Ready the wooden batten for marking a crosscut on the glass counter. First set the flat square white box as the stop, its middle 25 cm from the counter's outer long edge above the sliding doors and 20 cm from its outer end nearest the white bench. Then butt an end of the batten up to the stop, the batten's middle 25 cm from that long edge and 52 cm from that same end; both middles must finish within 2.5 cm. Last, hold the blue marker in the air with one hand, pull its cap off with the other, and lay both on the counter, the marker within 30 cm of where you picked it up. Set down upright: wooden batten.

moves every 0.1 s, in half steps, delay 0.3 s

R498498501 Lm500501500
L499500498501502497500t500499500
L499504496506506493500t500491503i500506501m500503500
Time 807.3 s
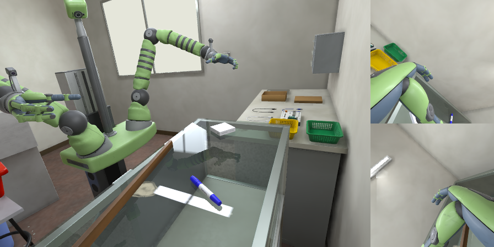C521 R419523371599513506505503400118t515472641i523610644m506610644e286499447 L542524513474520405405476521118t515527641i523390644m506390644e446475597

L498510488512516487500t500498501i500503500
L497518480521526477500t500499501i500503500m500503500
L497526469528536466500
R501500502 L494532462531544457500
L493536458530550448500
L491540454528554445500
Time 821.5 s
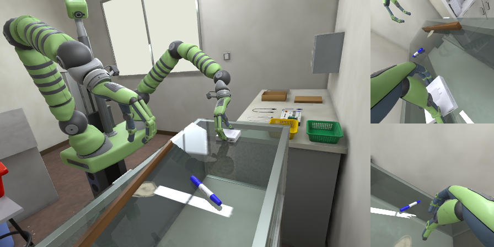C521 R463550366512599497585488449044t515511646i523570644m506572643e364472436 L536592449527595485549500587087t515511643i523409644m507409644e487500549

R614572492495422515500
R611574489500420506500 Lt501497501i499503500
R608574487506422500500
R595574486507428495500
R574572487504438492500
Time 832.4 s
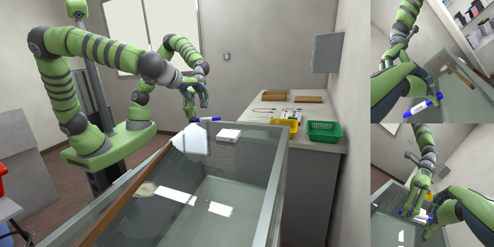C521 R503554423531594514566469568048t515509646i523572643m506573643e388483422 L500567441499593463541534584013t516473646i523445644m506444643e479489563

R368542410503566501500
R370542410503566501500
R371542412503566501500
R371542412503568501500
R374542413503566501500
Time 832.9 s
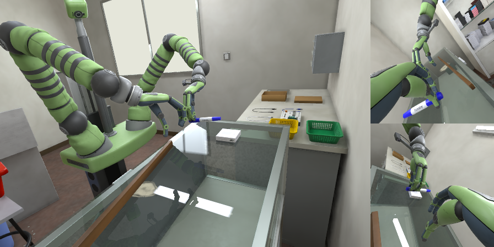C521 R481562406534594503587468536048t515509646i523572643m506573643e363476426 L500567441499593463541534584013t516473646i523445644m506444643e479489563

R379542417502564499500
R401544430502554499500
R428544444503544501500
R453544460501534502500
R475540473501526502500
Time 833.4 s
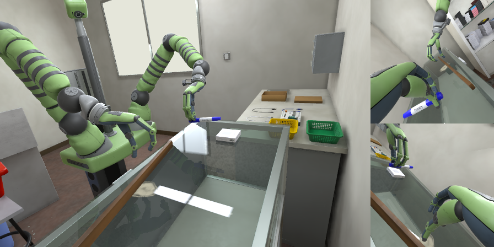C521 R454571386532594488594467490048t515509646i523572643m506573643e346473432 L500567441500593463541534584013t516473646i523445644m506444643e479489563

R488532485
R495518493500510500500
hold
hold
hold
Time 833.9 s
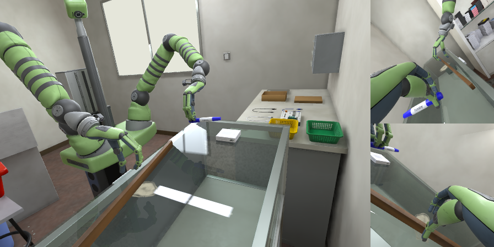C521 R447579378529594484590468471048t515509646i523572643m506573643e345473432 L500567441500593463541534584013t516473646i523445644m506444643e479489563

hold
hold
R502506499t500505500i500496500m500496500
R504516499
R509532495t500505500i500496500m500496500
R512542493t500505500i500496500m500496500 Lt501487500
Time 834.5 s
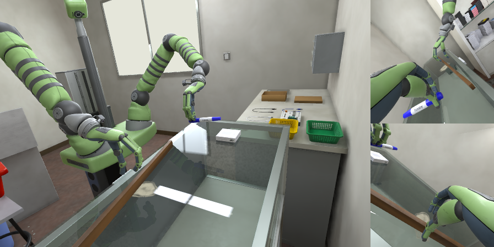C521 R447580378529594483590467470048t515509646i523572643m506573643e346473432 L500567441500593463541534584013t516473646i523445644m506444643e479489563

R512546493t500505500i500496500m500496500
R511540494t500505500i500496500m500496500e548508480
R507530495t500505500i500496500m500496500
R506520498t500505500i500496500m500496500
R504512499498500501500t499505500i500496500m500496500
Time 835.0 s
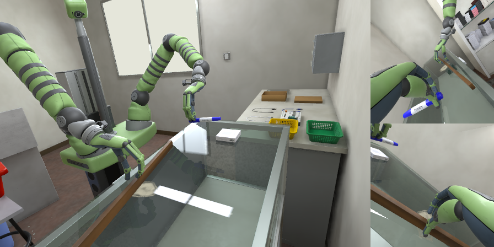C521 R448585377529594483590467470034t515517647i523566643m506567643e351475427 L500567441500593463541534584013t515473646i523445644m506444643e479489563

Rt499505499i500496500m500496500
Rt500499500i500496500m500496500
Rt500498500i500496500m500496500
Ri500495500m500496500
Ri500495500m500495500
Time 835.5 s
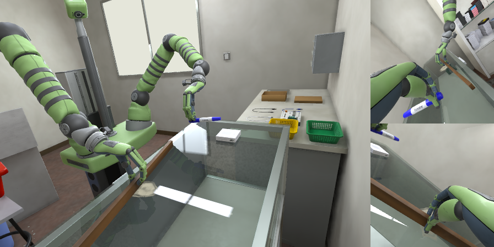C521 R450590376528594483590468470019t515525646i523559643m506560643e357476426 L500567441500593463541534584013t515473647i523445644m506444643e479489563

Ri499501500m500495500
Rt500504500i499499499m500501500
Rt501509500i499496498m500501499
Rt501512500i499493498m500499498
Rm500496498
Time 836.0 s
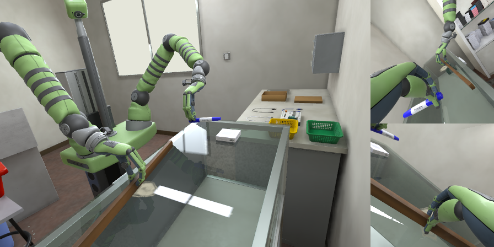C521 R450590376528594483590468470016t515523647i524554644m506554644e357476425 L500567441500593463541534584013t515473647i523445644m506444643e479489563

Rt501510500i499492497m499495498
R499496503
R501490502
R505480502t501511500
R520466501500502500500
R533460503500504500500
R541464502500506500500
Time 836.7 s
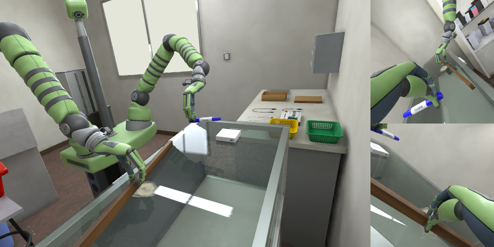C521 R450590376528594483590468470013t515526647i523554644m506555643e357476426 L500567441500593463541534584013t515473647i523445644m506444643e479489563

R546474502
R548482501499506498500
R548486501
R561490503499508498500
R580492502498510501500e602498534
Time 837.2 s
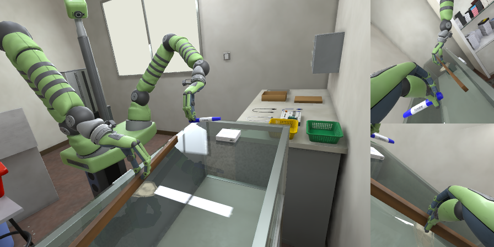C521 R456585376528594482589468467013t515526647i523554644m506555643e358475427 L500567441500593463541534584013t515473647i523445644m506444643e479489563

R599494503498512501500e630502550
R612494503498512501500e643508562
R612496503497512499500e642516567
R610502502497512499500e640526567
R594508501497512499500e626532564
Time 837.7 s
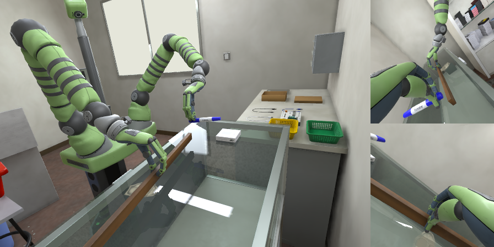C521 R467584376527594481587468463013t515526647i523554644m506555643e373474432 L500567441500593463541534584013t515473647i523445644m506444643e479489563

R577516501499510498500e610534555
R554520501e586532543
R536518504499504498500e565526531
R520512501e542518521
hold
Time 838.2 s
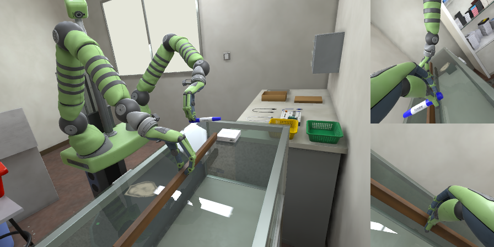C521 R490585376525594479584468456013t515526647i523554644m506555643e399478444 L500567441500593463541534584013t515473647i523445644m506444643e478489563

R503500501
hold
hold
R500504504
R502508510e518508515
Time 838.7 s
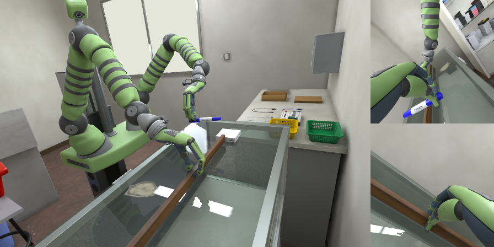C521 R495588376525594478583467454013t515526647i523554644m506555643e407482449 L500567441500593463541534584013t515473647i523445644m506444643e478489563

R503512514e525512523
R504512518e529512527
R506508517e525512527
R506504517e522510526
R505500513e519508523
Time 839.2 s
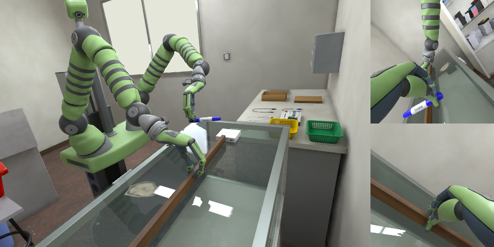C521 R495589377525594478583467455013t515526647i523554644m506555643e409482450 L500567441500593463541534584013t515473647i523445644m506444643e478489563

R502500512e516508520
Re511506513
R500498504
hold
hold
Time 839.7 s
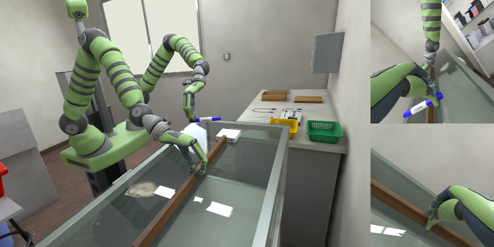C521 R496591379525594478583467455013t515526647i523554644m506555643e413484456 L500567441500593463541534584013t515473647i523445644m506444643e478489563

R498498501t500508500i499494498m500497499
Rt500503500i499498499m500499500
Rt500499500i500501500m500501500
Rt500499500i500501500m500501500
Rt500498500i500502500m500502500
Rt500498500i500502499m500503499
Rt500494500i500506500m500505500
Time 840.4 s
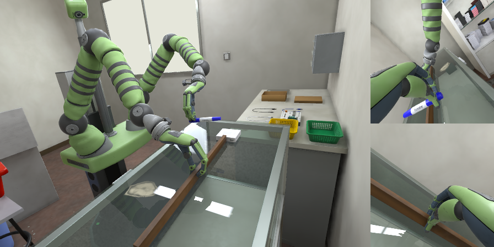C521 R497591380525594478583467454015t514525647i523555644m506556644e414484457 L500567441500593463541534584013t515473647i523445644m506444643e478489563

hold
Rt500497500m500503500 Li499507498
hold
hold
hold
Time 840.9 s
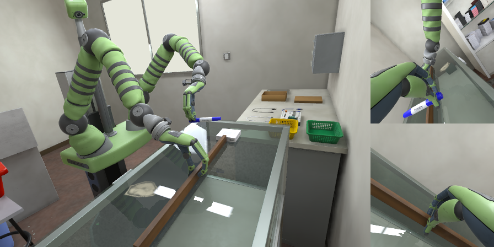C521 R497591380525594478583467454026t514520647i523561644m506561644e414484457 L500567441500593463541534584013t515473647i523445644m506444643e478489563

R496484501t501494500i500506500m500506500e495496504
R495466504500498500500t501491500i500509500m500509501e482488504
R492438507500492500500 L494498496500502500500
R487416511498486501500m500504500 L488498490499508498500
R477408519498472501500 L474500476499518498500
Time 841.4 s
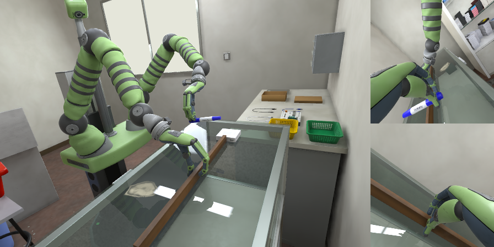C521 R496590380525594478583467455035t515516647i523566644m506566643e413484457 L500567441500593463541534584013t515472647i524445644m506444643e478489563

R469410531496458501500 L463502465499530498500
R464422535496450501500 L456504457499534498500e518524446
R464432535494450500500 L457502454499536498500e517526442
R466440534493450498500 L458502456497536499500
R463442539493444498500 L452502452497540499500
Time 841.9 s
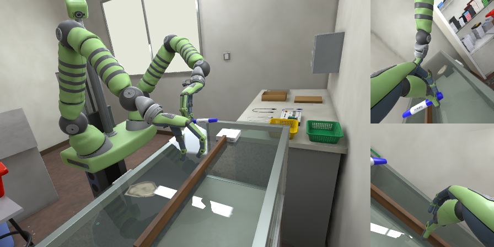C521 R494575384528594481589468469046t515510647i523571644m506572644e396476449 L496567437496593462550534579013t515472647i524445644m506444643e480491560

R458440548494434500500 L444504442497546497500
R452438554494426500500 L440504437497550497500
R446440556494422500500 L443504438497548497500
R454454549494428500500 L454504451497538499500
R467476542496438500500 L466502466499528498500
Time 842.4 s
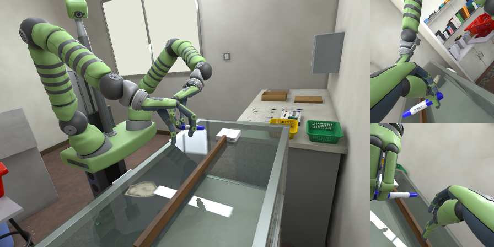C521 R488562392535593489594466507046t515510647i523571644m506572644e374473436 L486568427487592464570534562013t515472647i524445644m506444643e484497548

R484498532496452501500 L478500481500518500500
R498518522498468501500
R505520513500480500500
R505514507
Lt502487500i498508497m500504499
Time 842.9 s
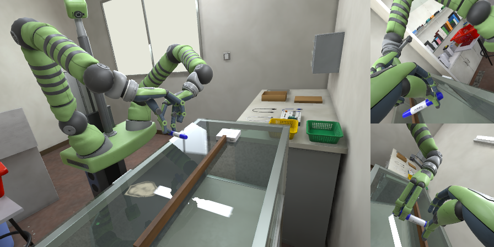C521 R481556401538593501582466546046t515510647i523571644m506572644e369473434 L478569419480592467583534545013t515472647i524445644m506444643e485505534

hold
hold
hold
hold
hold
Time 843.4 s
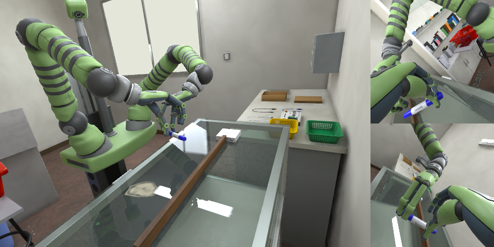C521 R482559402538593503579466551046t515510647i523571644m506572644e373474433 L478569418480592467583534544013t516472647i523444644m506444644e485506533

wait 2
R505512502501500502500t500502500i500496500m500497500
R510526503503498501500t500504500i500495500m500495500e537506503
R516540503503498503500i500495500m500495500
R517546504t500504500i500495500m500495500
R515540505t500504500i500495500m500495500
R510532505t500504500i500495500m500495500
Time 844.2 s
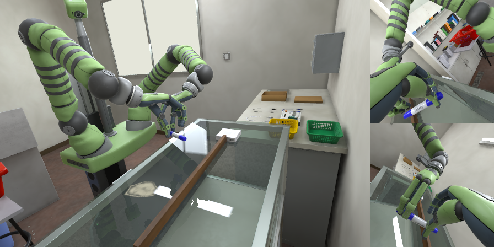C521 R483561402537593504579466551040t515513647i523567644m506568644e375474433 L478569418480592467583534544013t516472647i523444644m506444644e485506533

Rt499505500i500495500m500495500
R503508503502500499500t499505500i500495500m500495500
Rt500505500i500494500m500495500
Rt500505500i500494500m500495500
Rt500505500i500494500m500495500
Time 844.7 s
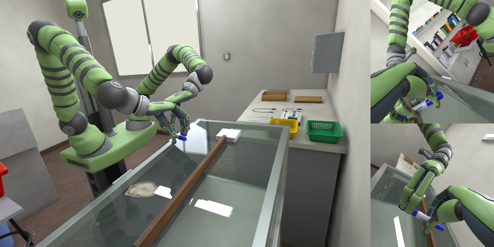C521 R485568402536593505579466551027t515518647i523560644m506561644e382476433 L478569418480592467583534544013t516472647i523444644m506444644e485505533

Rt500499500i499500500m500495500
Rt500503500i499497498m500499499
Rt501510500i498494497m500499498
Rt501516500i499490496m500498498
Rt501516500i498490496m500496498
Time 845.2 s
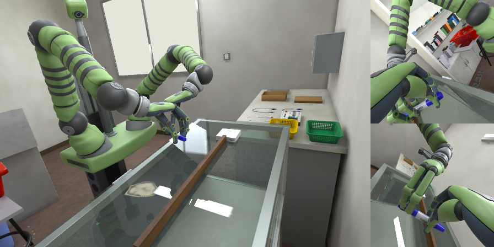C521 R486568402536593506579466551017t515522647i523554645m506554644e383476433 L478569418480592467583534544013t516472647i523444644m506444644e485505533

Ri498489496m500495498
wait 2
Rt502523498i497484493m500492496 Lt501478498i498513495m499508496
Rt502533496i496479490m500489495 Lt502468496i497518492m499511495
R498498501t502534496 Li497519492
R500498500i496478490m499488495 L497498503t503467495i497520492m500511495
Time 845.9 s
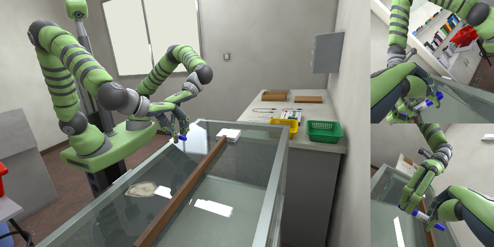C521 R486568402536593506579466551014t515525647i523554644m506555643e383476433 L478569418480592467583534544013t516472647i523444644m506444644e485506533

Rt503533496i496477489 L496498506
R501498497m499487494
R502496495 L495498508
R504496492 L493498509
R504496492498500501500 L492500512
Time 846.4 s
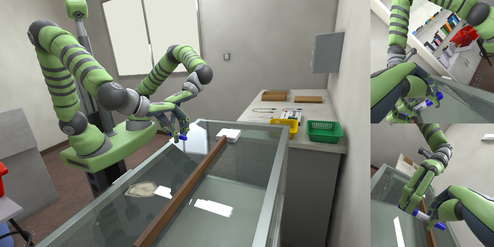C521 R486568402536593506579466551012t514527647i523554644m506555644e383476433 L478569418480592467583534544011t515471647i523446644m506445644e485505533

R503496490 L492500512
R502498495 L495498510
R501498497 L496498508
R501498497 L496498508
R501496497 L496498508
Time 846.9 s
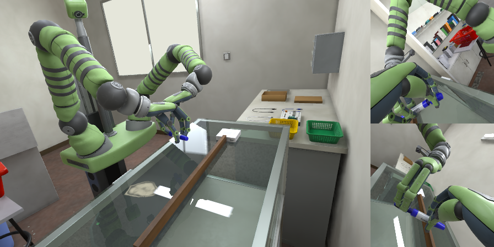C521 R486568401536593506579466551012t514527647i524554644m506555644e384476433 L477569419480592467583534544011t514471647i523446644m506445644e485505534

hold
Rt505533496
hold
Lt506467495i496518491
hold
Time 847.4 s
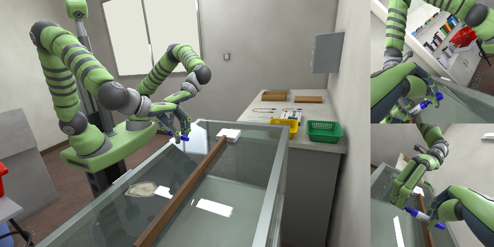C521 R487568400536593506579466551012t513527647i524554644m506555644e385477432 L477569420480592467583534544011t514471647i524446644m506444644e485504535

hold
R503498497t504527498i496481492m500489495 L495500508t504473497i498515493m499509495
R507496489t504522499i497484493m500491496 L489502517t504478498i498513494m499508496
R509498479t504519499i497486494 L486502525t503481499i498511496m499507497
R508500476500500504500t503517499i497487494 L483506530499500498500t503483499i498510496m500506497
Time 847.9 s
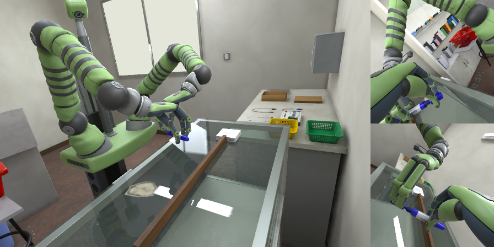C521 R487568400536593506579466551012t514527647i524554644m506555644e385477432 L477569421480592467583534544011t515471646i523446644m506445644e485504535

R500512477498500511500t502515499i497488495m499492496 L489512528504500494500t502485500i499509497
R489524481495500521500t502515499 L496520525510498486500t502486500m500505498
R478540481493500533500t502514500m499494497 L504534522518498478500t502487500
R470554481491500540500t502514500i498489495m500494497 L511544519523498470500i498508496m500504498
R467564480490502542500t502513500i498489496e565522519 L517556517528498466500t501487499i498508497
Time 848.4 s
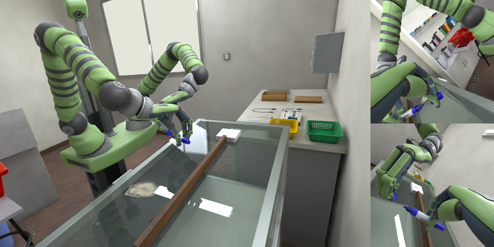C521 R488569396533594505580469552014t515525647i523554645m506555644e388478431 L475571425481593467584532544012t516472647i523445645m506445644e485502539

R468572482492502541500 L516562515528496466500t501488499
R475572486494502534500i498490496 L513566512523496470500i499508497
R482568492495500526500 L507566508517498477500
R490556497496500517500 L504556505
R494544500497500510500 L501544502505500492500
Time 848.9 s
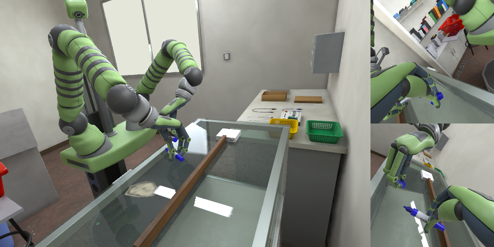C521 R481581391508600500585493552014t515525647i523554645m506555644e398481434 L478581429501599483587508549013t516472646i523445645m506445644e479498535

R499530503498500505500t501512500 L499530503e496504482
R499520503 L499520503503500497500i499507497e495502487
hold
hold
hold
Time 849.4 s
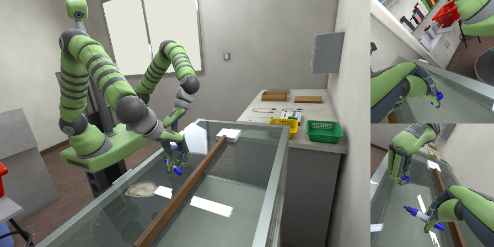C521 R479591390498600498585503552014t515525647i523554645m506555644e405485434 L480591430509599489587498550013t516472646i523445644m506445644e477499530

hold
Rt501509500i499493497m500496498 L498506505500500500500t501492500i499506498m500503498
R499498503t500503500i500497499m500499499 Lt500497500i500502499m500501499
Rt500499500i500501500m500501500 Lt500501500i500499500m500499500
Rt500499500m500501500 L500506504t501501500m500499500
Rt500498500i499502500m500502500 Lt501502500i500498500m500498500
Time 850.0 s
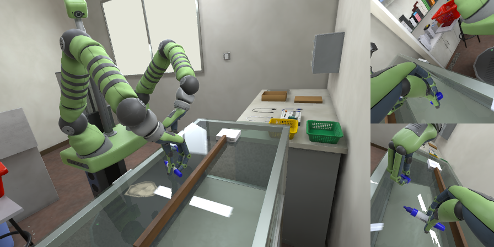C521 R479593390497600498585503552014t515525647i523554645m506555644e406486434 L480592430510599490587496550013t515472646i523445644m506444644e476498529

Rt500498500i500502500m500502500 Lt501502500i500497500m500497500
Rt500494500i500507499m500506499 Lt500506500i500495500m500494500
Rt500494500i500509499 Lt500506500m500496500
Rt500496500i500506499m500503500 Lm500499500
Rt500499500i500501500 Lt500501500
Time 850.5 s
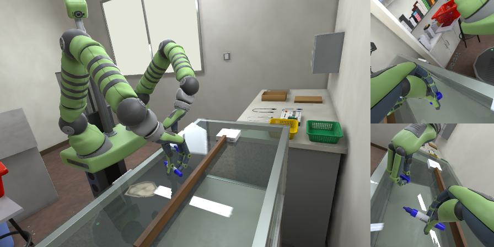C521 R479593390497600498585503552020t515522647i523556645m506557644e406486434 L480592430510599490587496550019t515475646i523442644m506441644e476498529

Rt500501500 Li500498500
Rt500503500i500498500
hold
hold
Li500499501
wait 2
